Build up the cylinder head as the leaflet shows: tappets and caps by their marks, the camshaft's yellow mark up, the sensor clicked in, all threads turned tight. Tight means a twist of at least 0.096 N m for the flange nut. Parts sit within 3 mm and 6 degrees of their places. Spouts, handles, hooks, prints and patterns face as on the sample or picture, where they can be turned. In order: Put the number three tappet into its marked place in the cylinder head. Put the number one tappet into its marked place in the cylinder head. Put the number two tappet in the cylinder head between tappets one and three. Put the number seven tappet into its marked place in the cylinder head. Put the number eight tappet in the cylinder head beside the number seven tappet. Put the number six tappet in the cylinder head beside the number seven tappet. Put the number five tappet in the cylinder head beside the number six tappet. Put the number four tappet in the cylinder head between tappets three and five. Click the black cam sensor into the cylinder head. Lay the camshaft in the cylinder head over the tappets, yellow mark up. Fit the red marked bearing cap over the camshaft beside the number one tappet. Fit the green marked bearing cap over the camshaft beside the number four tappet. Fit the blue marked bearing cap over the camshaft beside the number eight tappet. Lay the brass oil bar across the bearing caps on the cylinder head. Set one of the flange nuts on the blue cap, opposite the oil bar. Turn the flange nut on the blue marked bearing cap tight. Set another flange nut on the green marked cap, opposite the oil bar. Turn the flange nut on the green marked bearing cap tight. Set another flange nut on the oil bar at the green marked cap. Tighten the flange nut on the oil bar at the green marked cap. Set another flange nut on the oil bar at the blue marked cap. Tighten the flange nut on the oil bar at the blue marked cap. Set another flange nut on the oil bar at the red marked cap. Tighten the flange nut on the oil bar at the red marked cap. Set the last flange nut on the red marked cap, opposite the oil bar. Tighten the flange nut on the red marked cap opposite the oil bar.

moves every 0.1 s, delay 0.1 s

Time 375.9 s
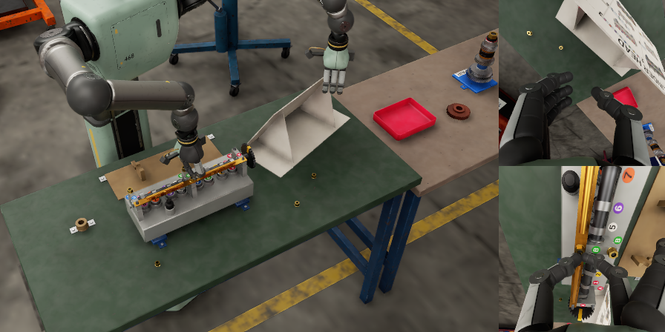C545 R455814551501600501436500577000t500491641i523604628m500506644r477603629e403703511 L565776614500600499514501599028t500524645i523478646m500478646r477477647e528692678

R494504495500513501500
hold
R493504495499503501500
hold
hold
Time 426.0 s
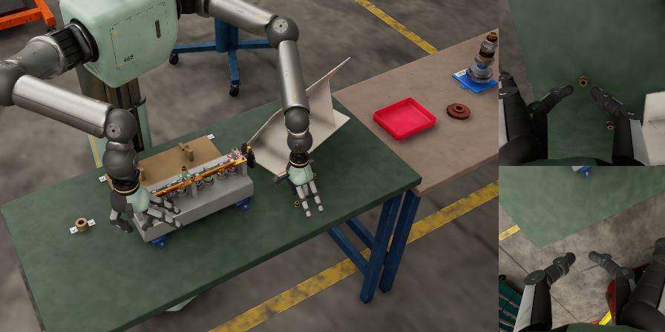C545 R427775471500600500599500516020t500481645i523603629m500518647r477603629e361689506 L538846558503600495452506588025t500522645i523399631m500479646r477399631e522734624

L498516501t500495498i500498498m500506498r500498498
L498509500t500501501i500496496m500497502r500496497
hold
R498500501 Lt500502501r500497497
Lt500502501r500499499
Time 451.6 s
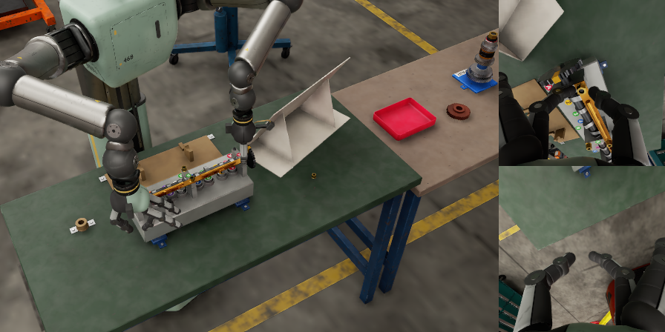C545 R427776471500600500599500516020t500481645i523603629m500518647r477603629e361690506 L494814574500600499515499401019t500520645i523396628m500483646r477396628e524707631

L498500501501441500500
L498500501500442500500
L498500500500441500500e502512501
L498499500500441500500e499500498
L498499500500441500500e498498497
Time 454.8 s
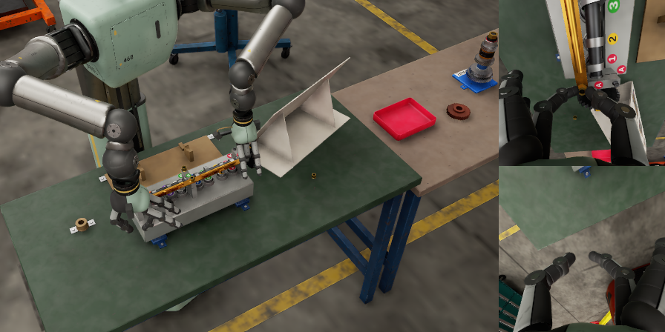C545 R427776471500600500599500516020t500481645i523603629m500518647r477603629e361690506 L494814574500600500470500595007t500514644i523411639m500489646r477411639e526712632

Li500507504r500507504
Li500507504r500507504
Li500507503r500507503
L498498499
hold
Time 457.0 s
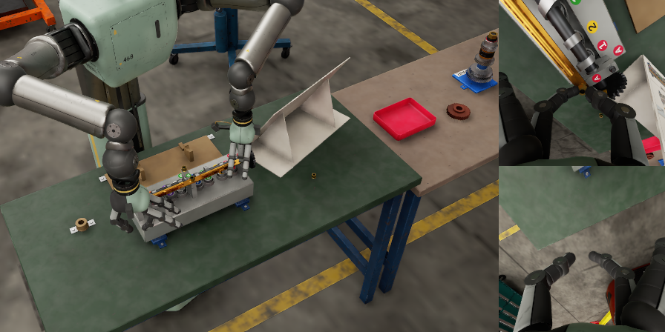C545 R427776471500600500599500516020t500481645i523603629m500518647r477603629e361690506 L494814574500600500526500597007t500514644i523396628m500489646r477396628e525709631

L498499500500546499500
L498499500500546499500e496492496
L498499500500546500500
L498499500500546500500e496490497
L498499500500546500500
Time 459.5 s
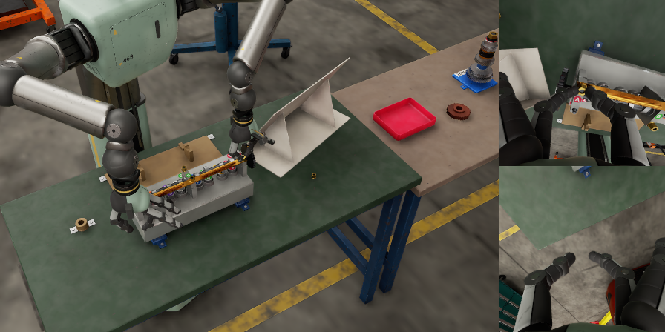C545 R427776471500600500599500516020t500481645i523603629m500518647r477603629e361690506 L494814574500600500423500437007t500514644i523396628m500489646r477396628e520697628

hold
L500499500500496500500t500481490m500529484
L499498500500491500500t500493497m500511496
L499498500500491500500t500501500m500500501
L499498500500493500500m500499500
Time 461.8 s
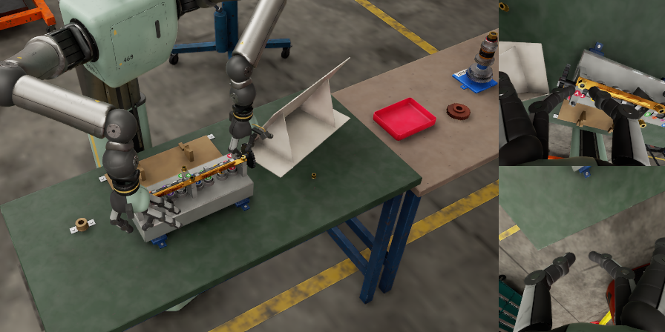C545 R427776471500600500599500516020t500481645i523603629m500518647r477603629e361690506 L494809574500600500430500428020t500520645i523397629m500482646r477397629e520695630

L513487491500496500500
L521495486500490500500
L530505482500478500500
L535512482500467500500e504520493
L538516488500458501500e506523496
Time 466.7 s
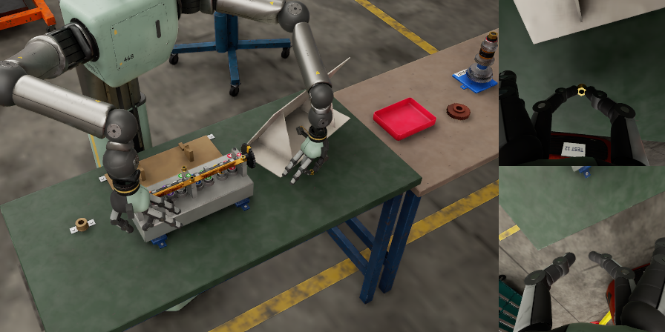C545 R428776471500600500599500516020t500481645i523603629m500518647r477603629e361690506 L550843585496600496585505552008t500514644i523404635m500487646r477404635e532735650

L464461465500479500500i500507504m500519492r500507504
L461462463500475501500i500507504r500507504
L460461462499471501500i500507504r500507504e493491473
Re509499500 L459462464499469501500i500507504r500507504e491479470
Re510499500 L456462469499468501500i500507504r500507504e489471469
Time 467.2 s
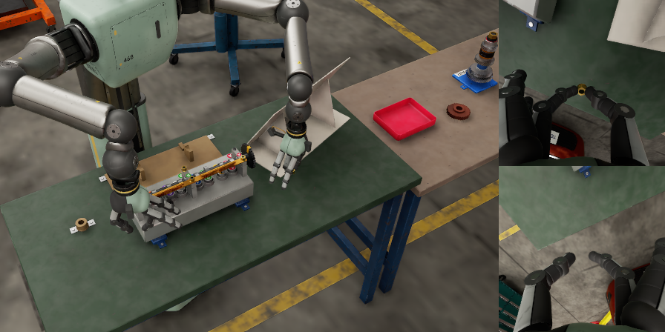C545 R427776471500600500599500516020t500481645i523603629m500518647r477603629e361690506 L531822566498600494555506584008t500514644i523414641m500487646r477414641e531728642

L453464477499469501500e488469474
L451467488499470501500i500504502r500504502e489470481
L452474504499471501500e493474492
L454482521500473501500e499481504
L458492537500475502500e504493513
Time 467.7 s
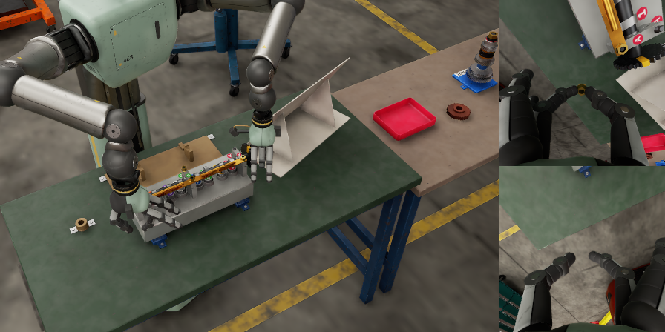C545 R427776471500600500599500516020t500481645i523603629m500518647r477603629e361689506 L506805560502600492502508600008t500514644i523421645m500487646r477421645e526711632

L460498547499475501500e506492519
L464505549499478501500e506495518
L468509544500483501500e506503514
L479513528501490501500e505510507
L489514513501496501500e503511502
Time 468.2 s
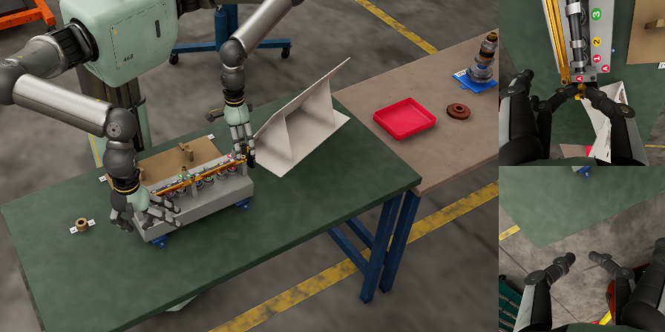C545 R427775471500600500599500516020t500481645i523603629m500518647r477603629e361689506 L488807584504600491464510593008t500514644i523421645m500488646r477421645e528707641

L495510504
L497505501
hold
hold
hold
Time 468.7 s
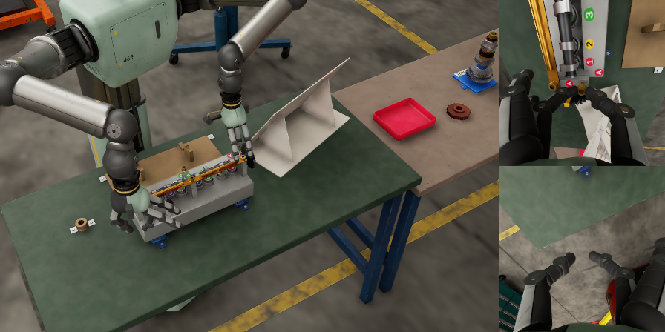C545 R428776471500600500599500516020t500481645i523603629m500518647r477603629e361689506 L487810586504600492463509592008t500514644i523421645m500487646r477421645e529710641

hold
hold
hold
Li500494497r500494497
Li500492496r500492496
Li500492496r500492496
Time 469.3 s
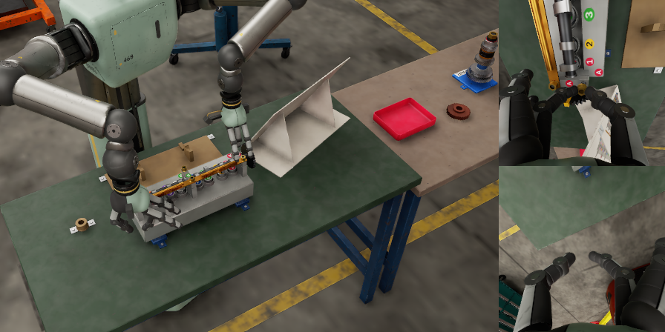C545 R427776471500600500599500516020t500481645i523603629m500518647r477603629e361689506 L487810586504600492463509592008t500514644i523419644m500487646r477419644e529710641

Li500492495r500492495
Li500492495r500492495
Li500493495r500493495
Li500493495r500493495
Li500493495r500493495
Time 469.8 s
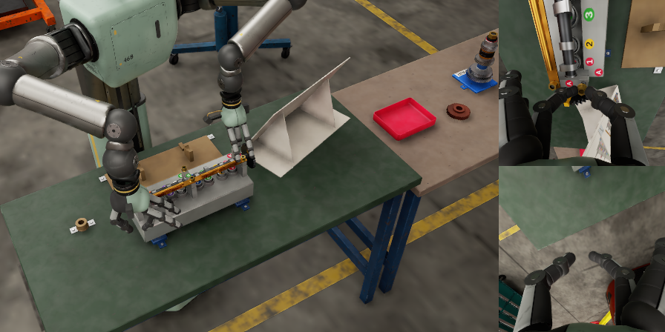C545 R427776471500600500599500516020t500481645i523603629m500518647r477603629e361689506 L487810586504600492463509592008t500514644i523407637m500487646r477407637e529710641

hold
hold
L499501501
L499502501
L499503501
L498504500
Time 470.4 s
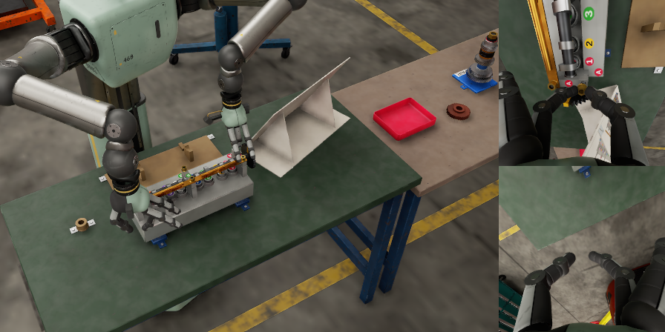C545 R427776471500600500599500516020t500481645i523603629m500518647r477603629e361689506 L487811586504600492463509592008t500514644i523401632m500487646r477401632e529710641

L498506500
L498506500
L499505500
L498504500
hold
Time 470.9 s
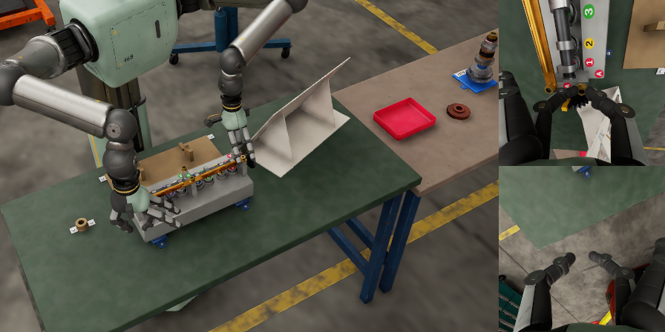C545 R427776471500600500599500516020t500481645i523603629m500518647r477603629e361689506 L487814586504600492463509592008t500514644i523401632m500488646r477401632e529712640

hold
hold
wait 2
L499501500501511499500
L499501500502524499500
L499500500504538498500e499494497
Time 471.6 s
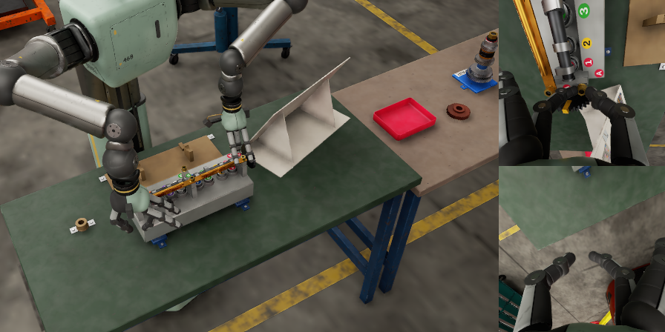C545 R427776471500600500599500516020t500481645i523603629m500518647r477603629e361689506 L487814586503600493474508596008t500513644i523401632m500487646r477401632e529712640

L499500500504550498500
L499500499504554499500e497491495
L499500499504555499500
L499500500503555499500
L499500500502555500500
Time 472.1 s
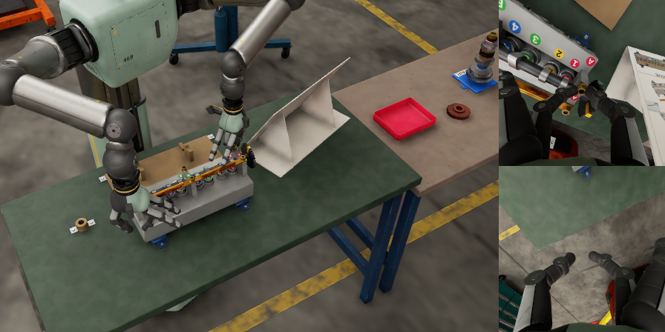C545 R427776471500600500599500516020t500481645i523603629m500518647r477603629e361689506 L487814586501600498563501578008t500514644i523401632m500487646r477401632e527708637

L499500500501555500500e497491497
L499500500500555500500
L499500500500554499500
L499500500500555499500e496493495
L499500500500555499500
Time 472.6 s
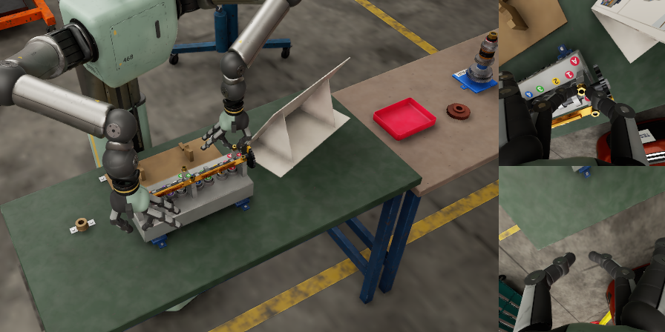C545 R427776471500600500599500516020t500481645i523603629m500518647r477603629e361689506 L487814586500600500599500486008t500513644i523401632m500487646r477401632e526704635

L499500500500554499500
L499500500500555500500e496490497
L499500500500555500500
L499499500499555499500
L499499500499555499500
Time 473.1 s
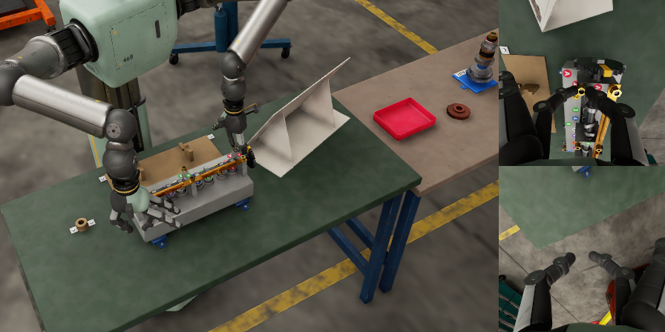C545 R427776471500600500599500516020t500481645i523603629m500518647r477603629e361689506 L487815586500600500538500408008t500514644i523401632m500487646r477401632e523698633

L499500500500554500500e499500498
L499500500500551500500e502503501
L499500500499532500500
hold
hold
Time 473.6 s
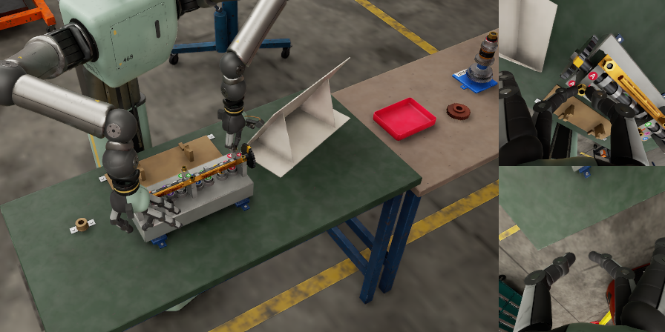C545 R427776471500600500599500516020t500481645i523603629m500518647r477603629e361689506 L487815586500600500460500408008t500514644i523401632m500488646r477401632e522697633

L499499500500500499500
hold
L499500500500499500500t500491496i500498498m500514494r500498498
L499500500500498500500t500497499i500499499m500505499r500499499
L499500500500497500500t500501500i500501500m500499500r500501500
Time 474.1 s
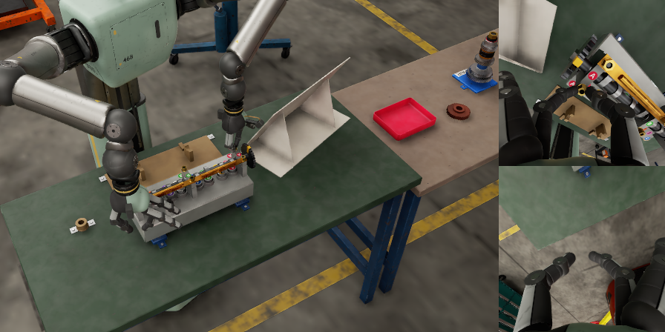C545 R427776471500600500599500516020t500481645i523603629m500518647r477603629e362689506 L487815586500600500460500408009t500514645i523401632m500488646r477401632e522697632

L499500500500494500500
L499500500500488500500i500499499m500499500r500499499
L498500500500470500500t500501500m500499500
L498500500500452500500t500503500m500497500
L498500501500444500500t500503499r500496497e505510504
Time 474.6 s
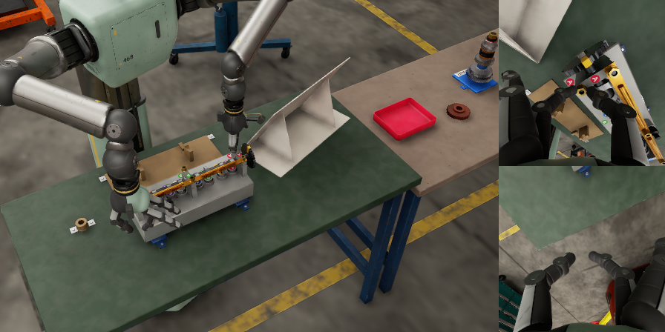C545 R427776471500600500599500516020t500481645i523603629m500518647r477603629e362689506 L487815586500600500493500400014t500516645i523405635m500485647r477405635e523698633

L497500500500442500500m500497499
L497500500500442500500t500501500i500496497
L498499500500442500500i500495496m500499500r500496497
L498500500501442500500r500497497e504510502
L499500500501442500500i500496496r500497497
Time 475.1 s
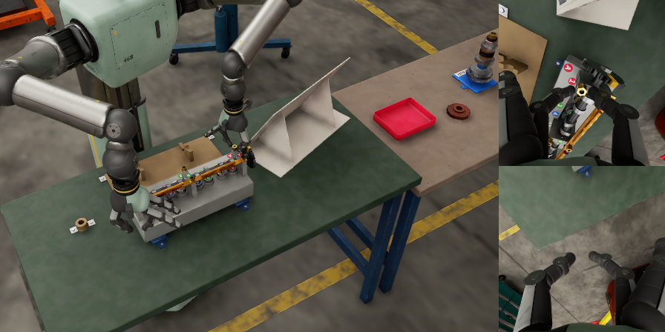C545 R427776471500600500599500516020t500481645i523603629m500518647r477603629e361689506 L487815586500600500585500448019t500519645i523401633m500482646r477401632e526704635

L498500500500442500500i500497497r500496497e503509502
L498499500500442500500
L498499500500442500500i500497498
L499500501500442500500e502510502
L498500500500441500500i500496496
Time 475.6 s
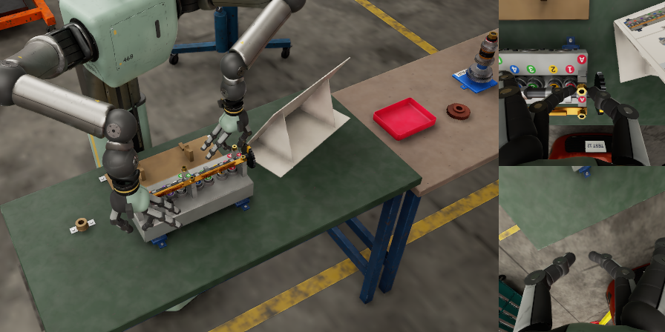C545 R427776471500600500599500516020t500481645i523603629m500518647r477603629e361689506 L487815586500600500585500552019t500519645i523400632m500482646r477398630e527709637

L498500500500446500500i500498498
L498500500500467500500
hold
L498499500500498500500
hold
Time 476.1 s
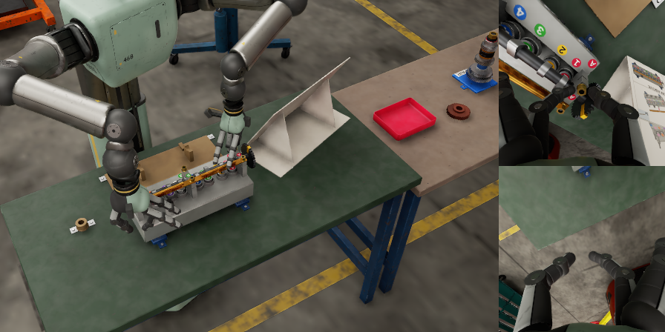C545 R427776471500600500599500516020t500481645i523603629m500518647r477603629e361689506 L487815586501600500538500593019t500519645i523398629m500482646r477397629e528713637

hold
Lt500497501i500499499m500502500r500499499
Lt500494499m500506498
Lt500493499
Lt500493498m500505498
Lt500493498m500505498
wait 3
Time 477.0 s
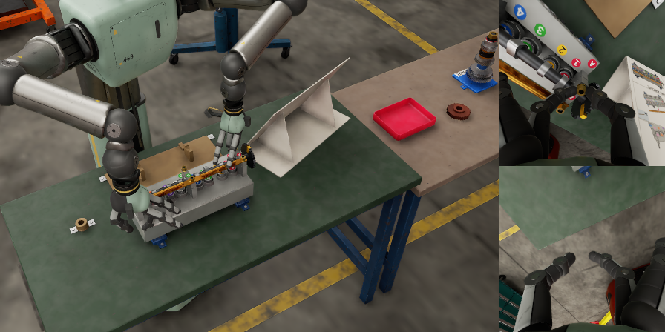C545 R428776471500600500599500516020t500481645i523603629m500518647r477603629e361689506 L487815586501600500537500593010t500514645i523397628m500486645r477396628e528713637

Lm500506498
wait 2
L498499500500522500500e498495498
L498499500500544500500
L498499500500552500500
L498499500500552500500e497493497
L498499500500551500500
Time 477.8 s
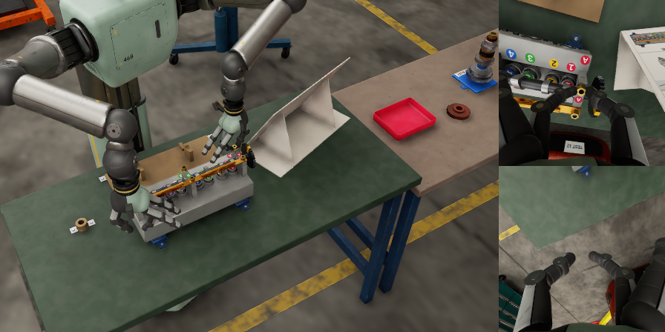C545 R428776471500600500599500516020t500481645i523603629m500518647r477603629e361689506 L487815586500600500584500554010t500514645i523397628m500486645r477396628e528710637

L498499500500551499500
L498499500499552499500
L498499500500552500500e497493497
L498499500500551500500
L498499500500551500500e497491498
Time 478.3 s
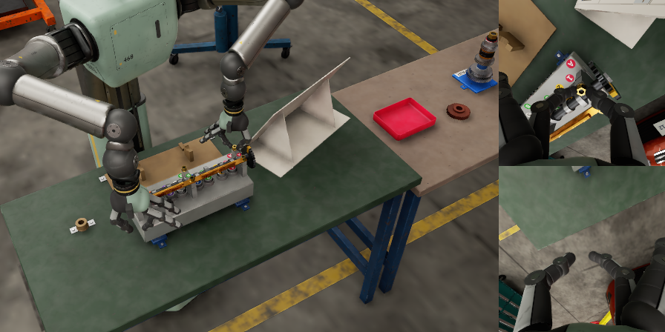C545 R428776471500600500599500516020t500481645i523603629m500518647r477603629e361689506 L487815586500600500592500461010t500514645i523397628m500486645r477396628e526706635

L498499500500552500500
L498499501500553499500
L498499501499553499500e497492498
L499499501500552500500
L499498501500552500500
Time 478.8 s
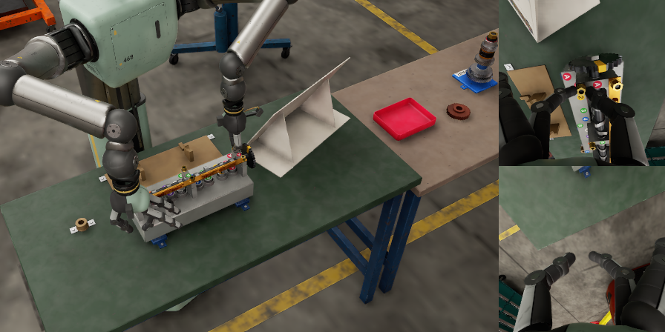C545 R427776471500600500599500516020t500481645i523603629m500518647r477603629e361689506 L487815586500600500518500402010t500514645i523397628m500486645r477396628e524701634

L498499501500548500500e496492497
L498499500500530500500
hold
hold
hold
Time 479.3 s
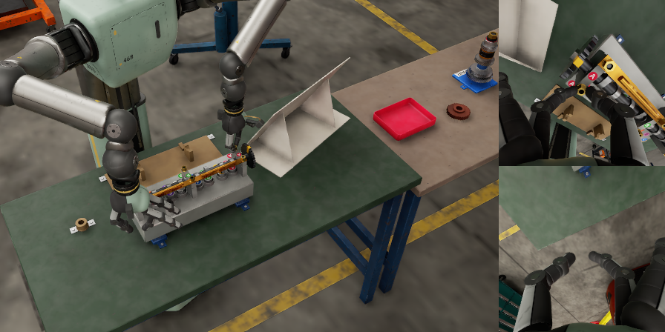C545 R427776471500600500599500516020t500481645i523603629m500518647r477603629e361689506 L487815586500600500463500407010t500514645i523397628m500486645r477396628e522697632

hold
hold
L499498501
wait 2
L499499500500499499500t500496498m500504498
L499499500500498499500t500499500m500501500
L499499501500495500500t500501500m500499500
L499499501500489500500
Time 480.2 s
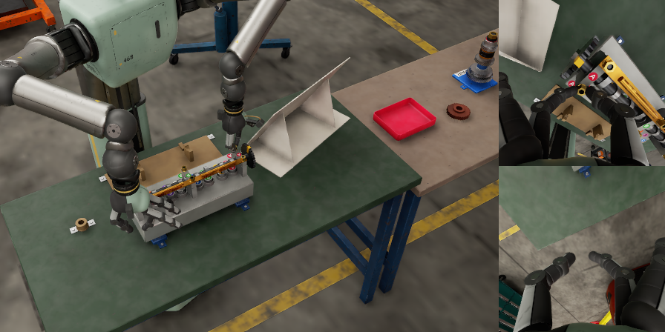C545 R427776471500600500599500516020t500481645i523603629m500518647r477603629e361689506 L487815586501600500464501407011t500515645i523397628m500486645r477396628e522697632

L498499500500473500500t500501500m500499500
L498500500500457500500m500498500
L498500501500450500500t500501500m500498500e505509504
L498500500500448500500t500501499
L498500500500448500500t500501499
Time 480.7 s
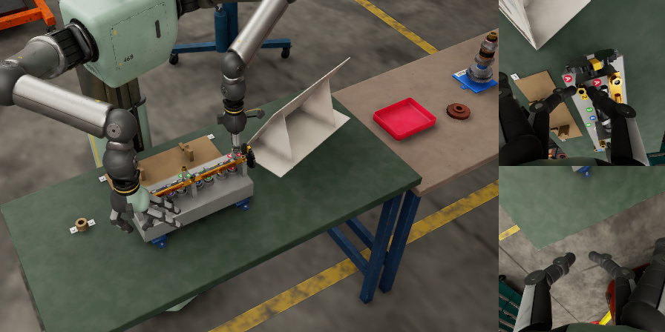C545 R428776471500600500599500516020t500481645i523603629m500518647r477603629e361689506 L487814586500600500522500403015t500517646i523397628m500484646r477396628e524700634

L498500500500448500500t500501499
L498500501501448500500t500503500e503509501
L498499500501448500500t500502500i500501501m500500501r500501501
L498499499500448500500m500499501
L499500500500449500500e503509503
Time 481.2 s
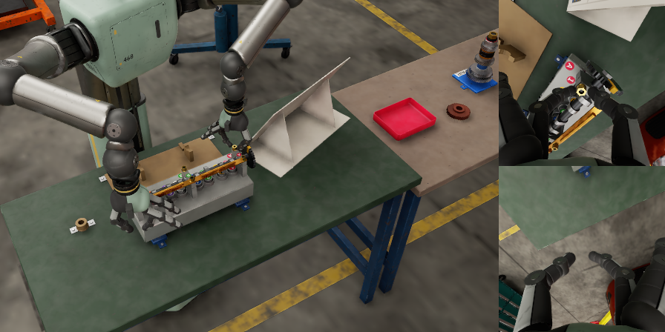C545 R428775471500600500599500516020t500481645i523603629m500518647r477603629e361689506 L487814586500600500594500465018t500519645i523397628m500483646r477397628e526705635

L499500501500449500500
L498500501500448500500
L498500500500448500500e503509503
L498499500500448500500
L498499500500448500500
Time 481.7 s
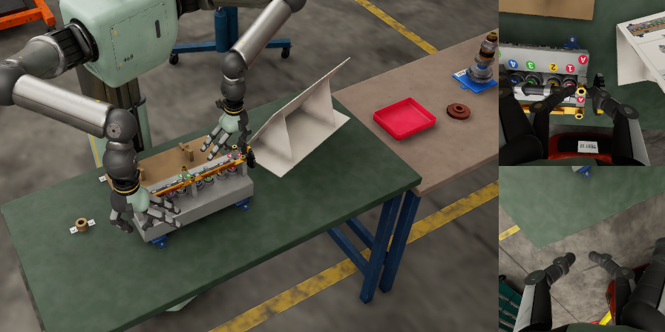C545 R427776471500600500599500516020t500481645i523603629m500518647r477603629e361689506 L487815586500600500582500558019t500519645i523398629m500483646r477397629e528710637

L498499500500452500500e502507502
L498500500501470500500
L498500500500489500500
hold
hold
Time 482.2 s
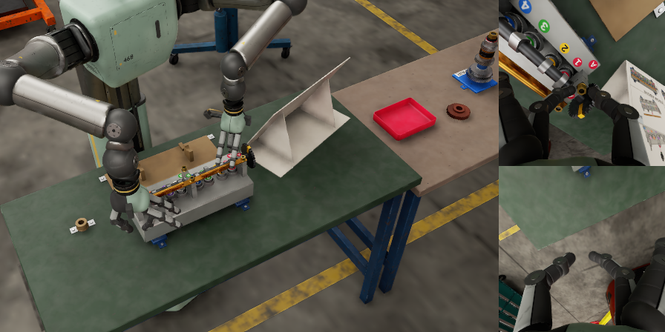C545 R427776471500600500599500516020t500481645i523603629m500518647r477603629e361689506 L487814586500600500529500596019t500519645i523398629m500483646r477397629e528713637

Lt500497501i500499499m500502500r500499499
Lt500494499m500506498
Lt500494499
Lt500493498m500505498
Lt500493499m500505498
hold
Lm500506498
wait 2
